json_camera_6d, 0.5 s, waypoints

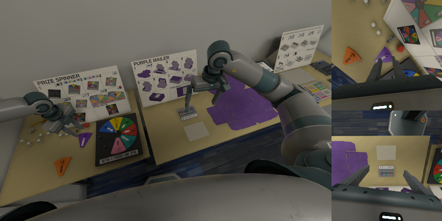R 171 -34 620, 0 55 83, -99 14 -9, 128. L -487 115 695, 0 56 83, 26 -80 54, 36. Base. Camera 1517, 0 -55 -83
{"right": {"position": [0.171, -0.034, 0.620], "rotation": [0.167, 0.820, -0.547, -0.986, 0.138, -0.093], "gripper": 0.128}, "left": {"position": [-0.487, 0.115, 0.695], "rotation": [-0.966, -0.216, 0.144, 0.259, -0.803, 0.536], "gripper": 0.036}, "base": [0.000, 0.000, 0.000]}

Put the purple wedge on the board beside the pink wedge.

{"right": {"position": [0.171, -0.034, 0.620], "rotation": [0.167, 0.820, -0.547, -0.986, 0.138, -0.093], "gripper": 0.128}, "left": {"position": [-0.487, 0.142, 0.736], "rotation": [-0.966, -0.215, 0.145, 0.259, -0.803, 0.537], "gripper": 0.025}, "base": [0.000, 0.000, 0.000]}
